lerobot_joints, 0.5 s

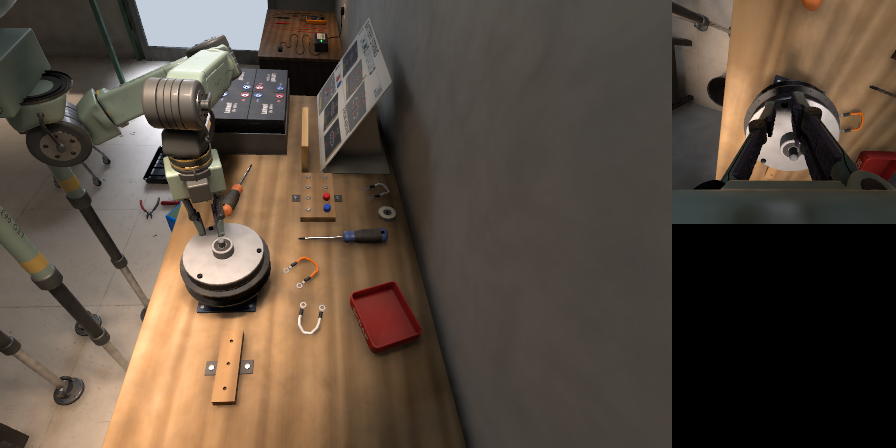R joints -19 106 68 113 67 103 159, 536 -267 119, 0 0 -100, 98 20 0, 20. Torso joints 594. Camera 649 -766 636, 18 66 -73, 98 -19 7
{"j1.pos": -19.1, "j2.pos": 105.6, "j3.pos": 68.5, "j4.pos": 112.8, "j5.pos": 66.7, "j6.pos": 102.8, "j7.pos": 159.3, "grip.pos": 17, "t1.pos": 593.6}

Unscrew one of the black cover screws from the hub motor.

{"j1.pos": -22.0, "j2.pos": 112.5, "j3.pos": 72.9, "j4.pos": 112.2, "j5.pos": 62.4, "j6.pos": 96.1, "j7.pos": 113.3, "grip.pos": 0, "t1.pos": 593.6}
